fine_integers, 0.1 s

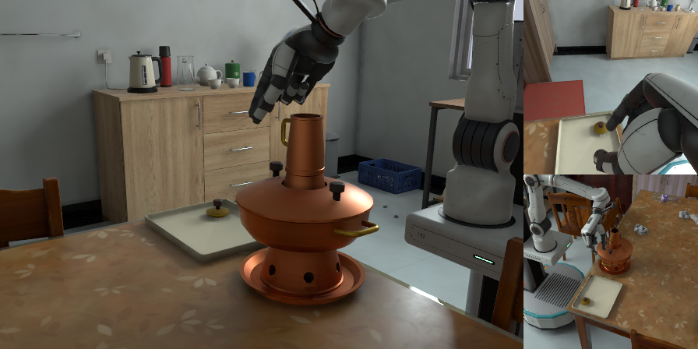R 582 -159 1035, 44 -23 -87, -46 -89 1, 19, tips 22 38 176, 22 96 178, 9 61 105, -14 57 93, -30 55 84. Base. Camera 1149 654 1181, -56 -79 -26, -82 58 1
58185,-15894,103464,28344,-6963,7507,1914,2151,3827,17617,2199,9598,17765,889,6145,10451,-1429,5680,9296,-3033,5542,8425,0,0,0

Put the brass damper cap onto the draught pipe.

57519,-20269,100571,28566,-6401,7467,2196,2069,3553,17666,2106,9766,17783,886,6177,10454,-1433,5683,9345,-3022,5547,8475,9,-13,-1
